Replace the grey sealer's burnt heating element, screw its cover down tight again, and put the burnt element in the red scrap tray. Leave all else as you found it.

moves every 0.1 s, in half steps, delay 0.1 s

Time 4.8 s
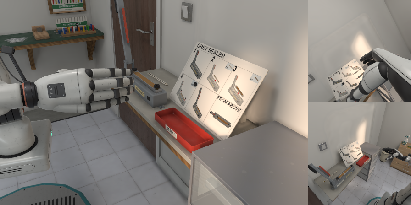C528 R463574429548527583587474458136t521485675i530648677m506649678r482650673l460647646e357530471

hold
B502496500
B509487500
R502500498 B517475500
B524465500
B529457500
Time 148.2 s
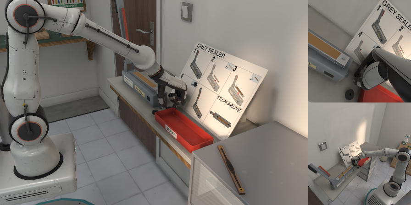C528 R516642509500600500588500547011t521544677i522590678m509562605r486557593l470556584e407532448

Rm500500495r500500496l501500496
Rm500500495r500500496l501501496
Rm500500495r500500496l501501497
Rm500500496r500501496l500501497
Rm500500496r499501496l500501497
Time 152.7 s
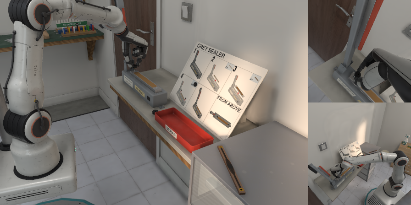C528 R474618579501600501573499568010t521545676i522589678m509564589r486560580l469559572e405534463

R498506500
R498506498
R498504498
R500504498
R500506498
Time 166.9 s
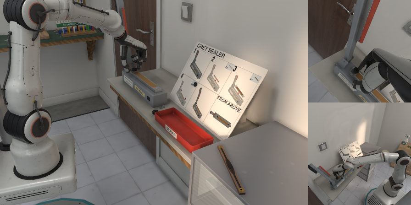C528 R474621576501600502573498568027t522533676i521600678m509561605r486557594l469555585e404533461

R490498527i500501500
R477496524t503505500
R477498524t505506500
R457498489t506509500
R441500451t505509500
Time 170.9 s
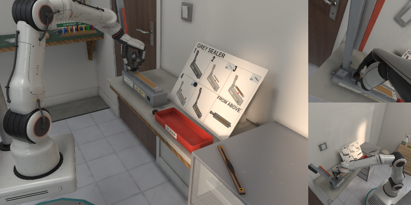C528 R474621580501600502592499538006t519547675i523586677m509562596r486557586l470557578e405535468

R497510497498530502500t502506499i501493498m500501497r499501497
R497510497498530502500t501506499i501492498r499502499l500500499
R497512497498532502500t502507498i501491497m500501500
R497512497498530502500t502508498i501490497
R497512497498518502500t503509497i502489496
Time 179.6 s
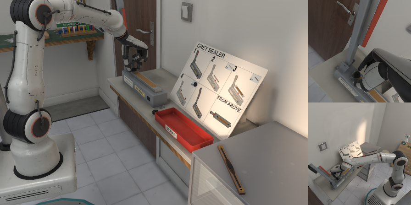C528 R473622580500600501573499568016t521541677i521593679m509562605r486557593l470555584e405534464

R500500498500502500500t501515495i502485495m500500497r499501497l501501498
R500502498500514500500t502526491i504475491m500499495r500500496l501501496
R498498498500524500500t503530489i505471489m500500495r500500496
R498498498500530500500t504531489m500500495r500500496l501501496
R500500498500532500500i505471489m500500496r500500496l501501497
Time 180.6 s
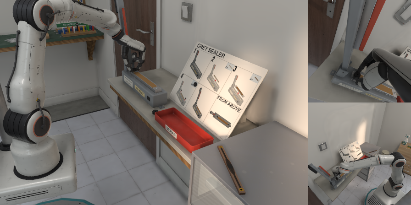C528 R474622580501600501594499535008t517546676i522587678m510562594r486558583l470558575e405536470

R498500500500530502500t511529490i505473490m500501496r500502498
R498500500498530500500t512531489i505472489
R498500500498528500500r500502499
R498500500498518502500t513531489
hold
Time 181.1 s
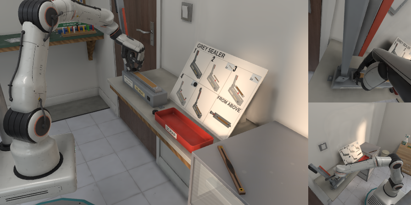C528 R474622579501600501600499508008t516546676i523586678m510563589r486560580l469559572e406539476

hold
R500498498500500500500
Rt515531489
hold
hold
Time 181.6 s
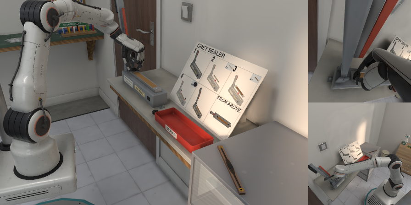C528 R474622579500600501600499506008t516546676i523586678m510563589r486561580l469559572e406539477

hold
Rt510521494i502482494
Rt502505499i500496499
Rt500499500i500501500
Rt500499500i500501500
Rt501499500i500502500
R498498498t501498500i500502500
Rt503493500i500507500m500500503r500499502l500499502
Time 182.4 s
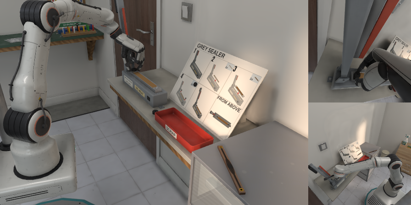C528 R474622579500600501600500505012t515543676i523589678m510563589r486561580l469559572e406539477

Rt505491500i499508500m500496506r500498506l501496504
Rt504494500m499497511r500498505l500499506
Rt502498500m499499510r500498509l500499504
Rt501501500m500500505l500500502
Rm500500503r500499506l501500502
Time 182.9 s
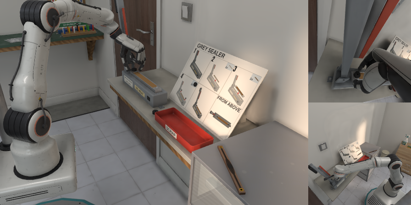C528 R474622580500600501600500505023t520535676i522598678m509560601r486557589l469557578e406539477

Rm500501503l501500502
Rr500500502l501500502
Rm500501502l500500502
R498494498m500501502l500500502
R498484498l500500502
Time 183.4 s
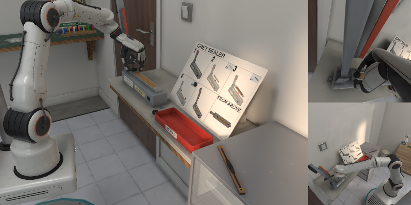C528 R474622579500600501600500505023t521536676i522598678m509561604r486557593l469557581e406539477

R500474492l500500502
R501466476500498500500l501499502
R503468456500494500500
R503482427500490500500
R506498405500486500500
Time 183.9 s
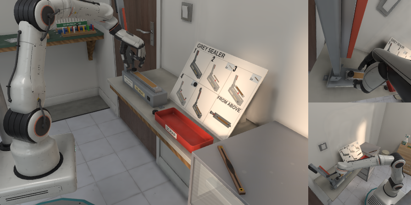C528 R474615573501600501600499508023t521536676i522598678m509562605r486557594l470556584e404536471

R510506396500484500500
R514506397500486500500
R520506396500486500500
R526506399500484500500
R530506400500486500500
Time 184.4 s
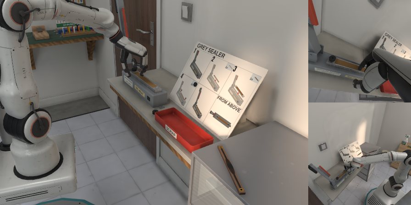C528 R478618545500600501597500523023t521536676i522598678m509562605r486557594l470556584e396531447

R534506401498486500500
R539506404498486498500
R545508405498486498500
R551508407498486500500
R556510412498486500500
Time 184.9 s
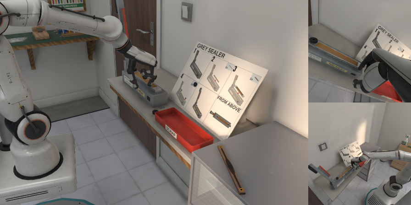C528 R488620519500600501593500538023t521536676i522598678m509562605r486557594l470556584e386531434

R557522416498486498500
R550536429498488498500
R532552456
R512560480
R501550494
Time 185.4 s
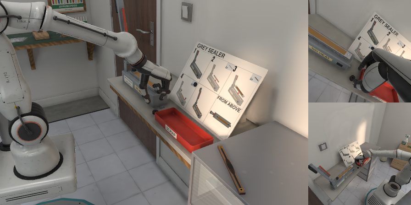C528 R500630502499600501588500547023t521536676i522598678m509562605r486557594l470556584e386531437

R498530500
R498514502
hold
hold
hold
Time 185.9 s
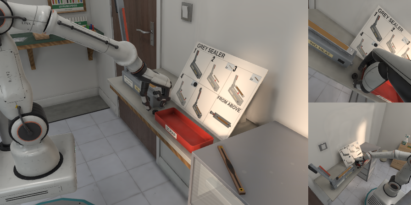C528 R500636502500600500588500547023t521536676i522598678m509562605r486557594l470556584e389530439

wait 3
R502506498
R502514500
R502522500
R500522500
R498520498
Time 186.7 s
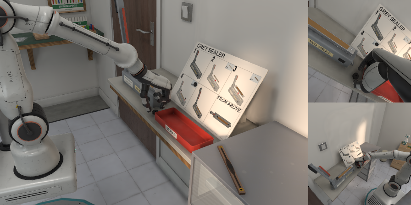C528 R500639502500600500588500547023t521536676i522598678m509562605r486557594l470556584e391530440

R500516498
R500510498
hold
hold
Rt501502500i500498500
Rt501507500i500492500
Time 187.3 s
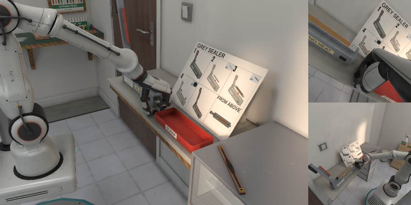C528 R500643502500600500588500547023t521536676i522598678m509562605r486557594l470556584e392530440

Rt500511500i500489500
Rt500501500i500498500
Rt500505499i500495498m500500497r500501498l500500498
Rt501508498i501492497m500499495r500500496l501500496
Rt501510498i501491498r500500496
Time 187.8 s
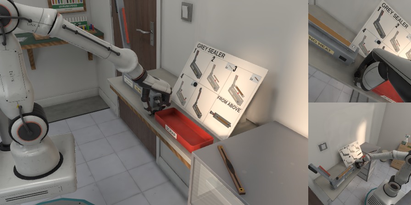C528 R500643502500600500588500547012t521543676i522590678m509562605r486557593l470556584e392530440

Rm500500495r500500496l501501496
Rm500500495r500500496l501501496
Ri501492498m500500496r500500496
Rm500500496r499501496l500501497
R498496500m500500496r499501496l500501497
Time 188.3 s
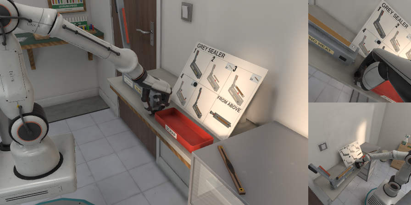C528 R500643502500600500588500547009t522544676i522588678m509561597r487557586l471557577e392530440

R498484500m500500496r499501496l500501497
R500468500m500501496r500501497l500501497
R500444500
R500428502500498500500m500502498r500502498l500501499
R503422513500490500500
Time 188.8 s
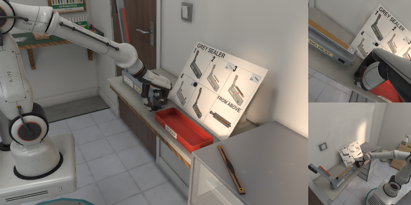C528 R500636502500600500589500547010t522544676i522588678m510563591r486558581l469559573e389530439

R507428526500480500500
R509446535500472502500m499500499r499502499
R508462541500466502500
R509472543500462500500
R511476545502462500500
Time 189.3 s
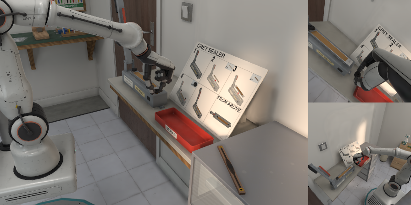C528 R502620509500600499577500563010t522544676i522588678m509564589r485561579l469559572e390530439

R510480547502462500500
R510482547502462500500
R509484543504468501500
R509490535504476501500
R504506521502486500500
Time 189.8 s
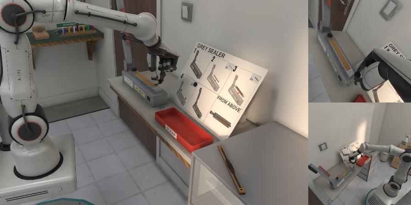C528 R504614522501600499551500586010t522544676i522588678m509564589r485561579l469559572e402531445

R500520508
R500514500
R500504498502500500500
hold
hold
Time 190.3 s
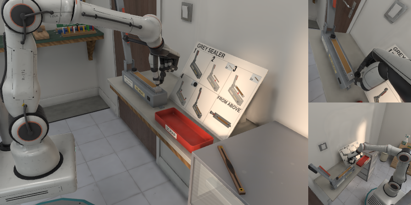C528 R505617525500600500546500589010t522544676i522588678m509564589r485561579l469559572e405531447

hold
R498498498
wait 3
R496500499
R494502501
R491504502
R489504502
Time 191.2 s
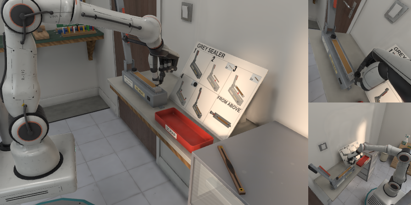C528 R504617525500600500546500589010t522544676i522588678m509564589r485561579l469559572e405531447

R489502502
R489502502
R492504500
R496506499
R498506498
